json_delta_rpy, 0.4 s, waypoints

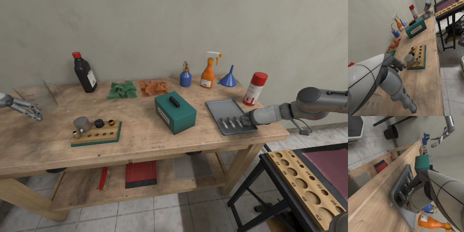R 557 -418 182, 64 1 -76, -2 100 0, 7, tips 16 34 134, 17 68 136, 7 47 81, -11 43 71. L 539 473 303, 1 0 -100, -58 82 0, 104, tips 9 10 133, 25 -112 135, 6 -113 135, -11 -113 131. Base. Head -8 42. Camera 137 -11 646, 73 -10 -67, -14 -99 0

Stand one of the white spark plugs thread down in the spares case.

{"right": {"position": {"x": 0.3, "y": 0.0, "z": -2.4}, "rotation": {"roll": -0.2, "pitch": 0.4, "yaw": -0.1}, "thumb": {"thumb_x": -0.2, "thumb_y": 1.4, "thumb_z": 0.5}, "index": {"index_x": 0.0, "index_y": -2.4, "index_z": 0.0}, "middle": {"middle_x": 0.1, "middle_y": -0.2, "middle_z": 0.3}, "ring": {"ring_x": 0.0, "ring_y": 0.0, "ring_z": -0.3}}, "left": {"position": {"x": 0.1, "y": 0.6, "z": -0.5}, "rotation": {"roll": -0.2, "pitch": -0.6, "yaw": 0.4}, "thumb": {"thumb_x": 0.0, "thumb_y": -0.1, "thumb_z": 0.0}, "middle": {"middle_x": 0.0, "middle_y": 0.1, "middle_z": 0.0}}, "base": {"forward": 0.2, "left": 0.2, "turn_left": 0.0}}
